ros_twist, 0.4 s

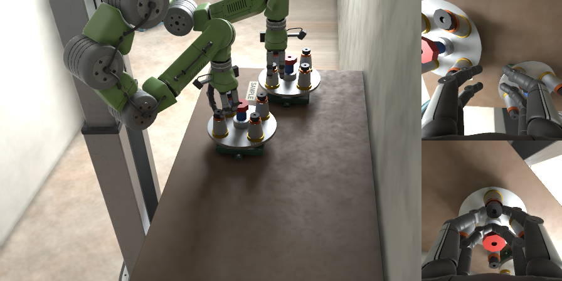R 237 -25 147, -1 1 -100, -57 82 1, 20, tips 18 -14 145, 18 22 146, -18 4 145, -18 -5 145. L 395 146 178, 0 0 -100, -5 -100 0, 33, tips 19 25 147, 18 -24 147, -18 -24 147, -18 24 147. Base. Camera 361 -1171 960, -12 77 -63, 99 8 -8

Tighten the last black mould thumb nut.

right_twist: {linear: {x: 0.001, y: -0.004, z: 0.001}, angular: {x: 0.00, y: 0.00, z: 0.00}}
right_gripper: {position: 0.005}
right_thumb: {thumb_x: -0.003, thumb_y: 0.000, thumb_z: -0.002}
right_index: {index_x: 0.000, index_y: 0.000, index_z: 0.000}
right_middle: {middle_x: 0.000, middle_y: 0.000, middle_z: 0.000}
right_ring: {ring_x: 0.000, ring_y: 0.000, ring_z: 0.000}
left_twist: {linear: {x: -0.001, y: 0.000, z: 0.000}, angular: {x: 0.00, y: 0.00, z: 0.00}}
left_gripper: {position: 0.033}
left_thumb: {thumb_x: 0.000, thumb_y: 0.000, thumb_z: 0.000}
left_index: {index_x: 0.000, index_y: 0.000, index_z: 0.000}
left_middle: {middle_x: 0.000, middle_y: 0.000, middle_z: 0.000}
left_ring: {ring_x: 0.000, ring_y: 0.000, ring_z: 0.000}
cmd_vel: {linear: {x: 0.000, y: 0.000}, angular: {z: 0.000}}
